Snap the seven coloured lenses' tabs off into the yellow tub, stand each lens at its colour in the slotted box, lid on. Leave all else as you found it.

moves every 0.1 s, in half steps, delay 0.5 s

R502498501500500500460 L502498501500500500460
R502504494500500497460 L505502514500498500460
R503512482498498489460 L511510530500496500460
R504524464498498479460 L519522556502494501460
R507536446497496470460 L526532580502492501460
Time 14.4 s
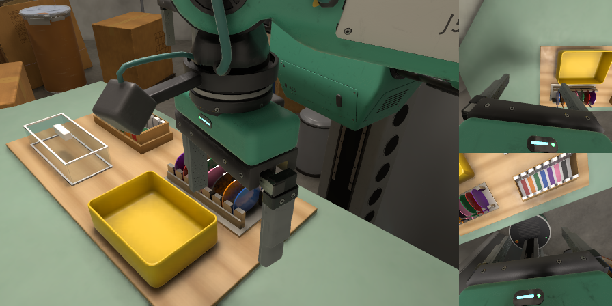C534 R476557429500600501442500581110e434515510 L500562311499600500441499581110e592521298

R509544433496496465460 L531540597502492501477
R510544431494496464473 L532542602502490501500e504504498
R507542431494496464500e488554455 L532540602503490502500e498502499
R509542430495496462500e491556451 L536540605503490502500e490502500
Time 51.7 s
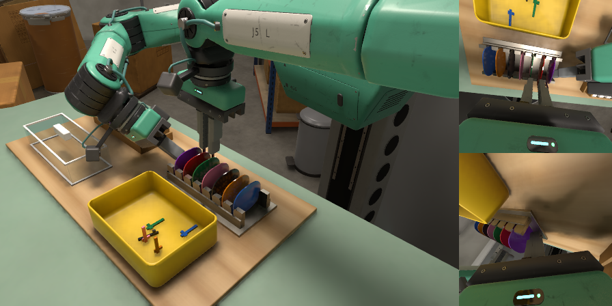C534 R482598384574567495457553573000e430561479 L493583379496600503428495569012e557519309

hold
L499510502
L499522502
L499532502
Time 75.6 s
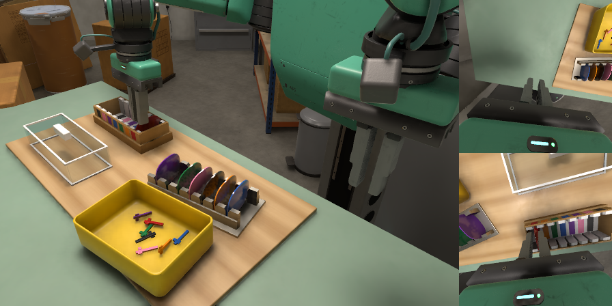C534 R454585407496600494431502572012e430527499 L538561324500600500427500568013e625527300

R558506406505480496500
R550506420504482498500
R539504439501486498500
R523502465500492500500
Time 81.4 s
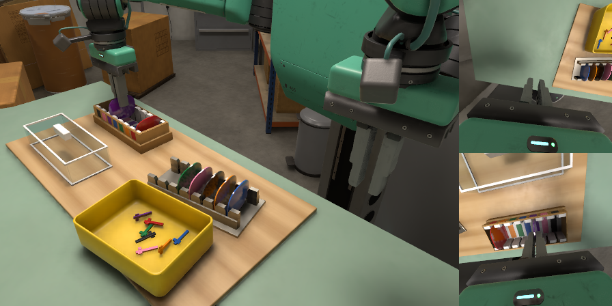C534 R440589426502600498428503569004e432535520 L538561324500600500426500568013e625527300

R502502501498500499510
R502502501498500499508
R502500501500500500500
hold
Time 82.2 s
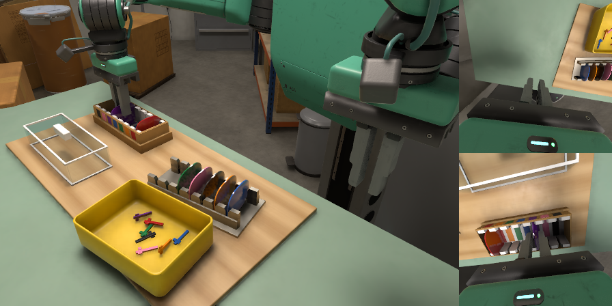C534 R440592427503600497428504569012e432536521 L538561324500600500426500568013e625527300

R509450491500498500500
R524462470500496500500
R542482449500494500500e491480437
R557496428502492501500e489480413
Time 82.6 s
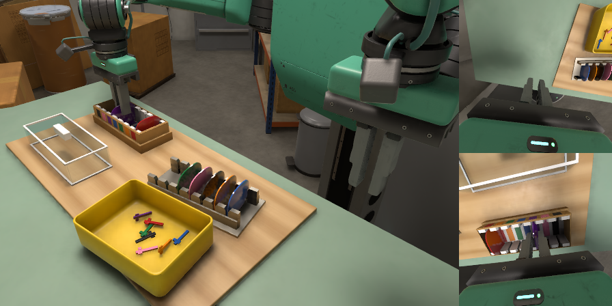C534 R440590427503600498428504569012e432534521 L538561324500600500427500568013e625527300

R566500415502492501500e490484397
R571502408502492501500e495490388
R570502410499490502500e503492386
R570502410499490502500e509492388
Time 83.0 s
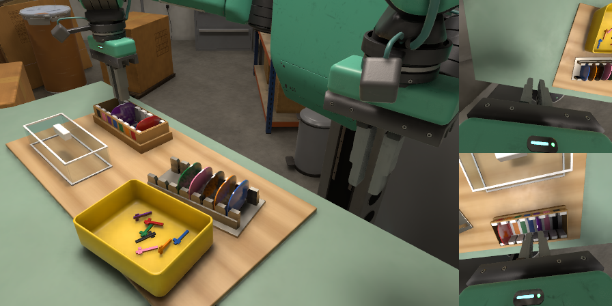C534 R443581422503600498427504568012e431531514 L538561324500600500426500568013e625527300

R569502411499490502500e516492388
R570502410500490500500e523494386
R569504411500490500500
R568502413499492502500
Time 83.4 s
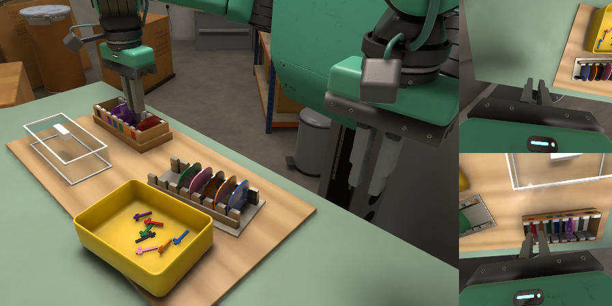C534 R456582404502600499423502563012e430527491 L538562324500600500426500568013e625527300

R565502416499492502500
R554502433499492502500
R537502455500494500500
R518500481
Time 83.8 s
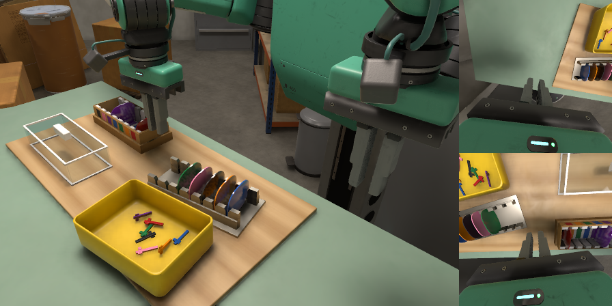C534 R471582385501600500418501557012e435526467 L538561324500600500426500568013e625527300

R505498496
hold
hold
hold
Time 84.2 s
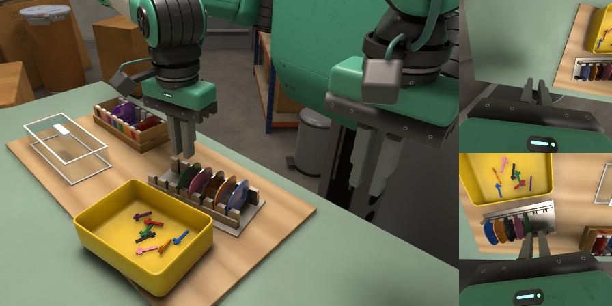C534 R483583368500600500415500553012e442526450 L539562324500600500426500568013e625527300

R499514502499500502500
R496530502
R496538502
R499534502
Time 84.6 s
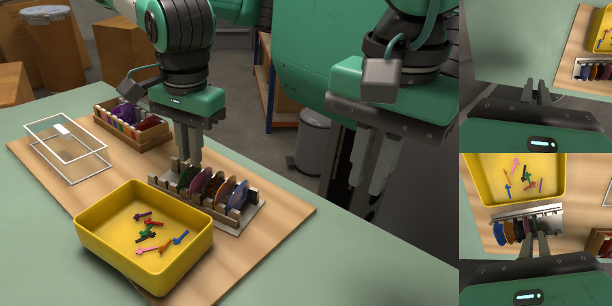C534 R484583367500600500415500552012e442526450 L538561324500600500427500568013e625527300

R500522503
hold
hold
R502496504500500500488
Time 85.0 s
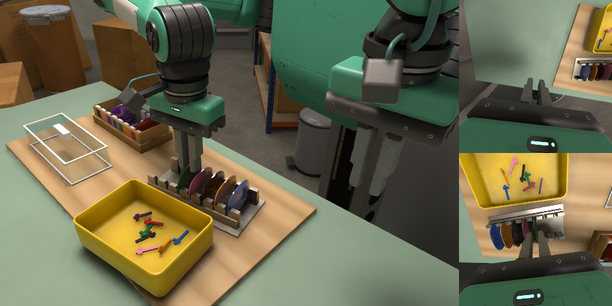C534 R484589367500600500415500552012e442529449 L538562324500600500426500568013e625527300

hold
R500498503
hold
R500496503
R500482503e503488500
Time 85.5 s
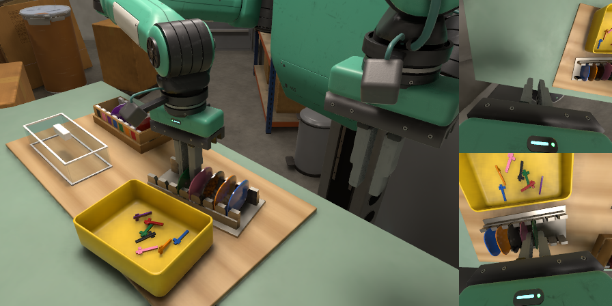C534 R484592367500600500415500552012e441531449 L538562324500600500426500568013e625527300

R500464503e504476501
R500450503
R499442504
R493442513500502500500
R484446526500504500500
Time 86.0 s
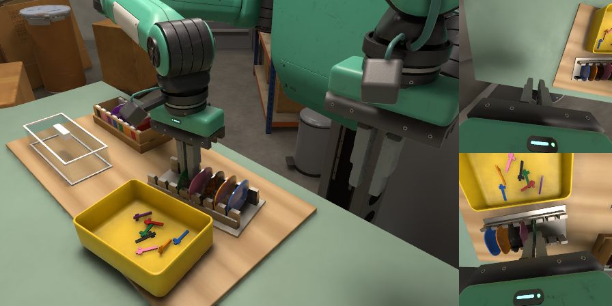C534 R484591367500600500415500552004e442529449 L538562324500600500426500568013e625527300

R468464551498506499500
R453484572498508499500
R442496587498510499500
R440500590500510497500e468506595
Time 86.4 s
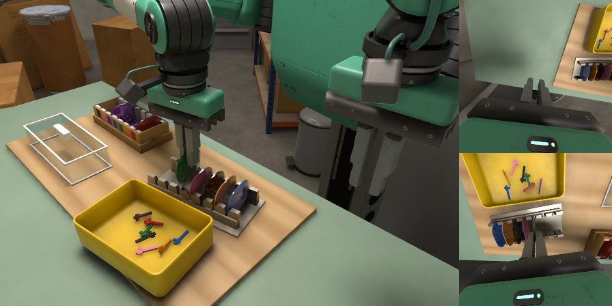C534 R483581367500600500415500552004e442523451 L538562324500600500426500568013e625527300

R442500591500510497500e473508599
R443500590500510500500e478510600
R441498588500510500500e483512599
R440498590500510497500e488512605
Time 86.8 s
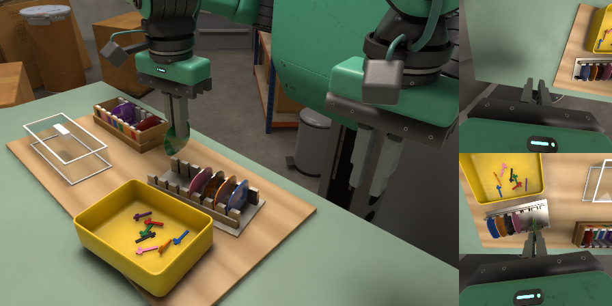C534 R476575378500600499417501556004e436522466 L538562324500600500427500568013e625527300

R440500590500510497500
R444500585498510499500
R456500567500508500500
R472498546500506500500
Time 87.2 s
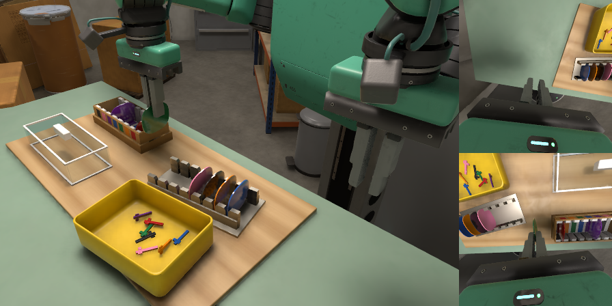C534 R463575396501600498422502562004e431524487 L538561324500600500426500568013e625527300

R486498522
hold
hold
hold
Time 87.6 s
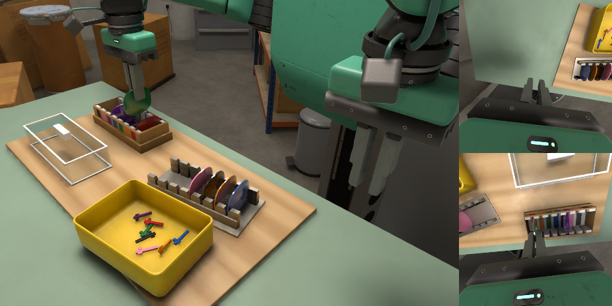C534 R451575414503600497427504568004e431527508 L538561324500600500427500568013e625527300

hold
R500514503
R500532503
R499544502
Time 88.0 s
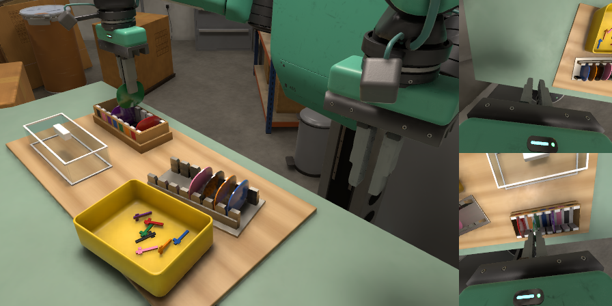C534 R448575418503600497428504569004e431528511 L538561324500600500426500568013e625527300

R499546502e498514496
R500544503
R500538503500500500500
R502534501
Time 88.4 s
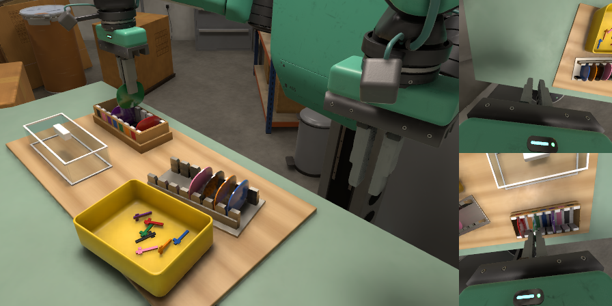C534 R448577418503600497428504569004e431530511 L538561324500600500427500568013e625527300

R502528501
R502516501
hold
hold
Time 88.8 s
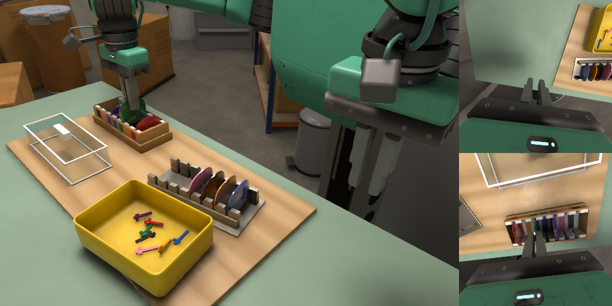C534 R448587418503600497428504569004e430533511 L538562324500600500427500568013e625527300

hold
hold
R500500503500500500510
R500500503500500500508
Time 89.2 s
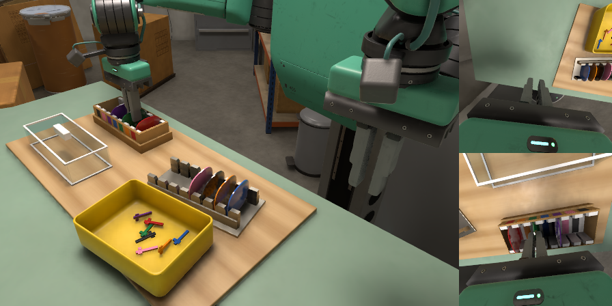C534 R448592418503600497428504569004e430535511 L538561324500600500426500568013e625527300

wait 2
R502488501
R502474501
R502460501
R503452500
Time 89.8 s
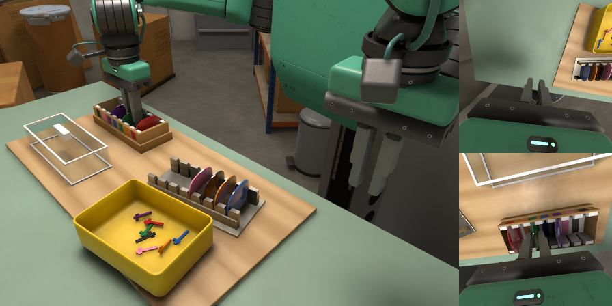C534 R448592418503600498428504569012e430535511 L538562324500600500426500568013e625527300

R511456488500498500500
R525470469500496500500
R542486449502494501500e497480432
R556498429502492501500e498482410
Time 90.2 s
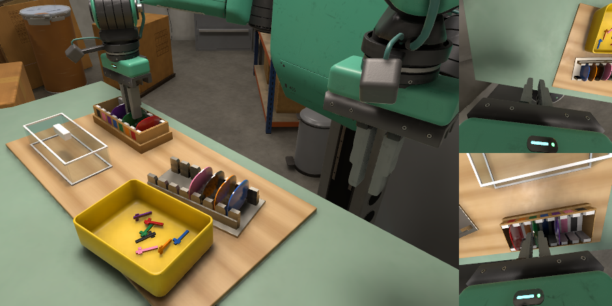C534 R448587418503600497428504569012e430533511 L538561324500600500427500568013e625527300

R564502418500492503500e503486394
R566502415499490502500e508492390
R566502415500490500500e513496389
R566502415500490500500e519496391
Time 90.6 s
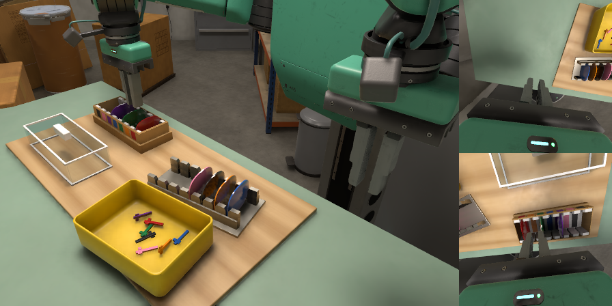C534 R453581412503600498426503567012e430529503 L538561324500600500426500568013e625527300

R566504415499490502500e527496391
R565504416499490502500
R563502420502492501500
R563502420502492501500
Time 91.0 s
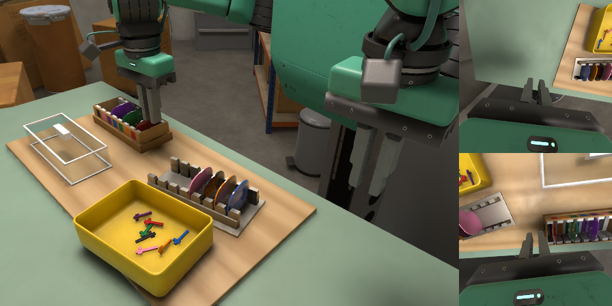C534 R466582394502600499422502562012e431527481 L538561324500600500426500568013e625527300

R555502431499492502500
R540502448497494500500
R524500470497496500500
R510498490
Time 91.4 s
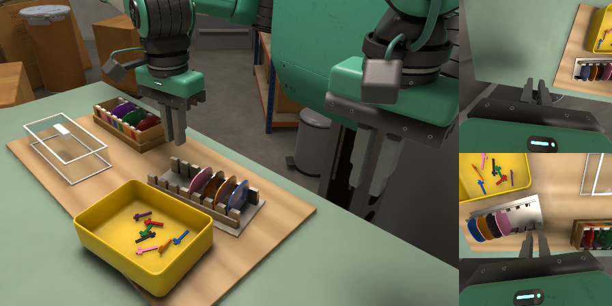C534 R480583376501600500418501557012e438526459 L538562324500600500426500568013e625527300

hold
R499498504500500500500
R500498503
hold
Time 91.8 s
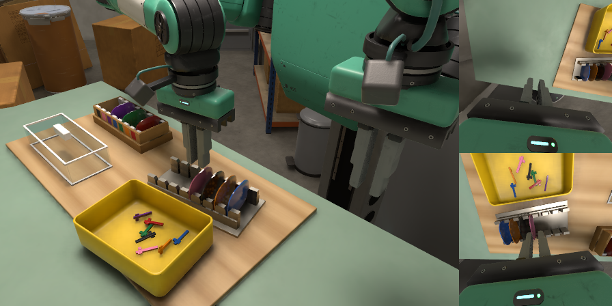C534 R488583364500600500415500553012e444526446 L538562324500600500426500568013e625527300

hold
hold
hold
hold
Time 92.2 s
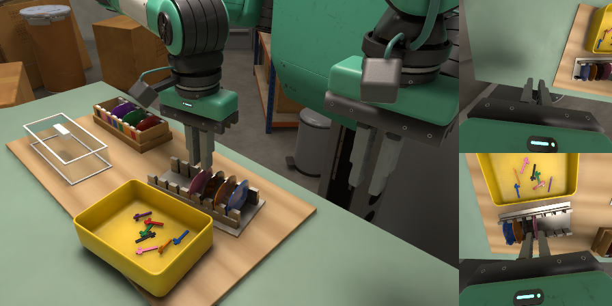C534 R489583363500600500415500552012e445526445 L538561324500600500427500568013e625527300

hold
R498498503
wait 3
R502514504
R502530504
R500540503
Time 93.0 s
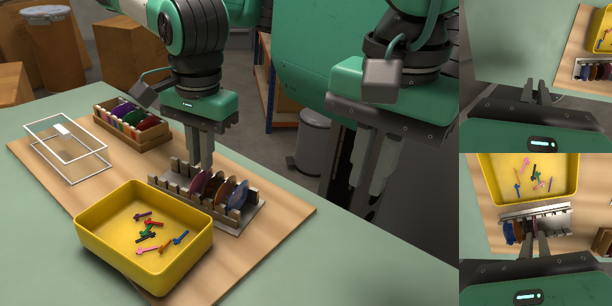C534 R488583363500600500415500553012e444526445 L538562324500600500426500568013e625527300

R500536503
R500522503
hold
hold
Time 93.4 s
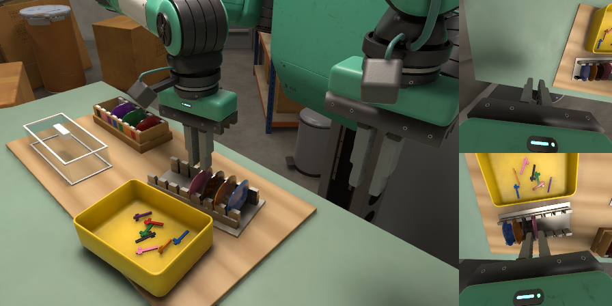C534 R489585364500600500415500552012e444528445 L538562324500600500427500568013e625527300

R500498503500500500488
hold
hold
hold
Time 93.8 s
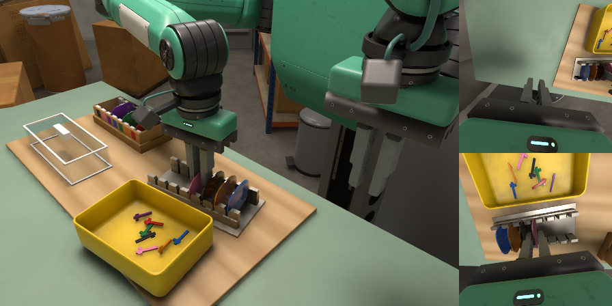C534 R488592364500600500415500552012e444531445 L538562324500600500426500568013e625527300

R499496504
R499482504e504486498
R499464504
R500448503
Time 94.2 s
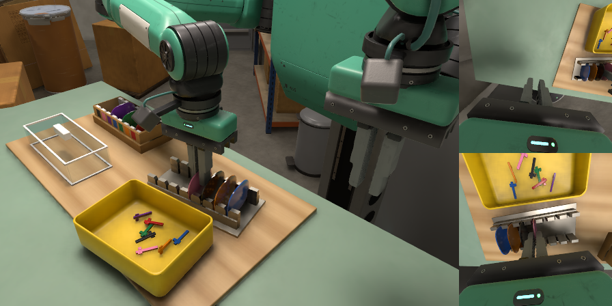C534 R489592363500600500415500552004e444531445 L539562324500600500426500568013e625527300

R499440504
R493438513
R481446526500502500500
R464464550498504499500
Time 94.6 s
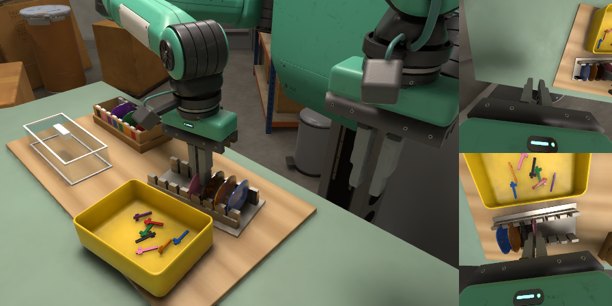C534 R489590363500600500415500553004e444529445 L538562324500600500426500568013e625527300

R447484570498506499500
R436496582498508499500e460502590
R434498585500508500500e464502595
R435498586500508500500e468506595
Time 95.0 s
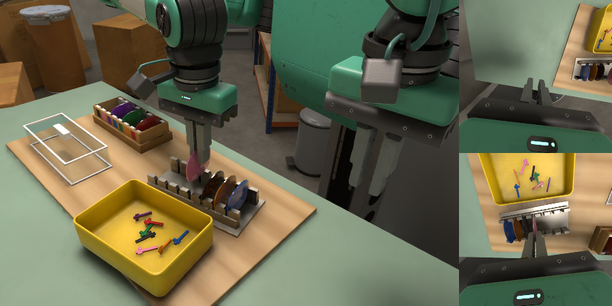C534 R487578365500600500415500553004e444523448 L538562324500600500427500568013e625527300

R435500586501508498500e471512598
R434500585500508497500e478514600
R434500585498506499500e484514597
R434498585500506500500e489514598
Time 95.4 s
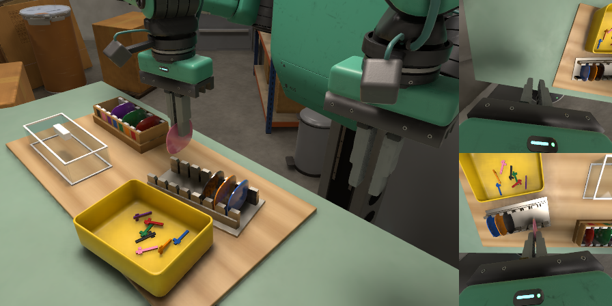C534 R476575379501600499418501557004e436523467 L538562324500600500427500568013e625527300

R435498586500508500500e494516597
R435498586500508500500e500516596
R434498585500508500500e505514595
R435498584501508498500
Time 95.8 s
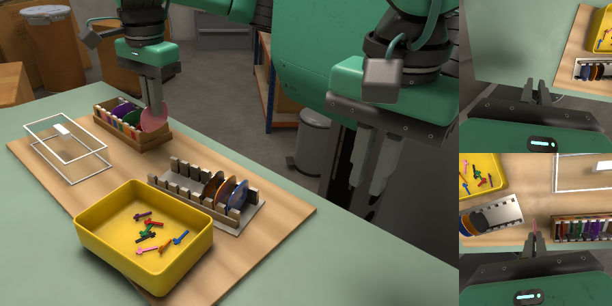C534 R462575397502600498421503561004e431525488 L538562324500600500426500568013e625527300

R438500579501506498500
R452498564500504500500
R468498544500504500500
R484498523
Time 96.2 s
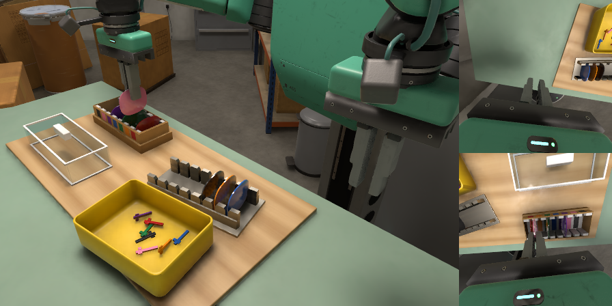C534 R448575414502600497424503565004e431528509 L538562324500600500427500568013e625527300

hold
hold
hold
hold
